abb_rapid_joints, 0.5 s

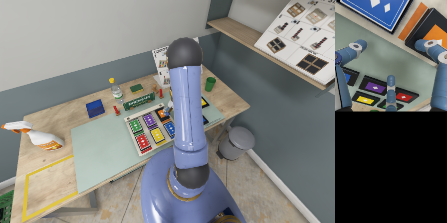R joints 18 34 -7 118 8 28 -32, 425 -162 63, -1 0 -100, 100 1 -1, 92, tips 0 -54 146, 47 27 146, -47 27 146. Torso joints 545. Base. Camera 5 116 780, 52 -28 -81, -47 -88 0
MoveAbsJ [18.0,34.2,-7.0,118.4,8.0,28.2,-31.6], vmax, fine, tool0;
g_MoveTo 92.4;
Set_thumb [0.0,-54.1,146.2];
Set_index [46.7,27.0,146.5];
Set_middle [-47.2,27.3,146.3];
Set_torso [544.8];
Set_base [0.0,0.0,0.0];

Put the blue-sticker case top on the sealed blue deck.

MoveAbsJ [36.0,33.4,-5.4,120.1,6.7,26.9,-47.8], vmax, fine, tool0;
g_MoveTo 93.0;
Set_thumb [0.0,-54.3,146.2];
Set_index [47.1,27.1,146.5];
Set_middle [-47.6,27.4,146.3];
